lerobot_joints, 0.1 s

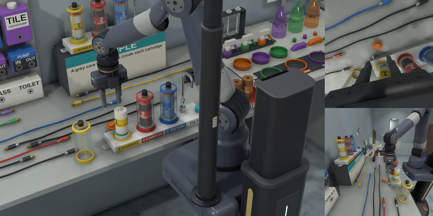R joints -31 28 94 0 58 -146, 414 212 922, 0 0 -100, -6 -100 0, 41. Torso joints 461. Base. Camera -965 821 1949, 70 -41 -58, -52 -86 -2
{"j1.pos": -30.8, "j2.pos": 28.0, "j3.pos": 94.3, "j4.pos": 0.0, "j5.pos": 57.8, "j6.pos": -145.5, "grip.pos": 37, "t1.pos": 460.6, "forward.pos": 0.0, "left.pos": 0.0, "turn_left.pos": 0.0}

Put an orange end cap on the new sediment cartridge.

{"j1.pos": -29.9, "j2.pos": 34.5, "j3.pos": 94.4, "j4.pos": -0.4, "j5.pos": 50.9, "j6.pos": -145.0, "grip.pos": 37, "t1.pos": 460.6, "forward.pos": 0.1, "left.pos": 0.0, "turn_left.pos": 0.0}
